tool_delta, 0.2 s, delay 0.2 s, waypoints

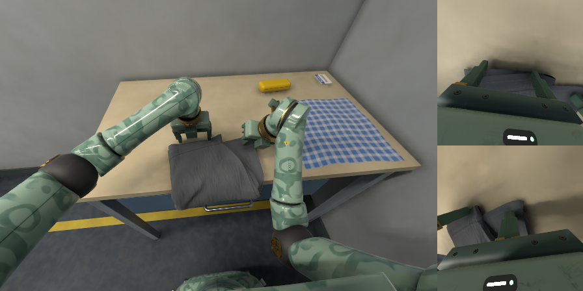R 94 444 366, -35 87 35, 94 34 9, 0. L -85 444 384, -1 98 20, 99 -1 10, 90. Base. Head -6 52. Camera 1266, 0 78 62, 100 0 0

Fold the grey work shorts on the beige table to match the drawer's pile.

R503500502500500500500 L504500503500500500500 B500500500
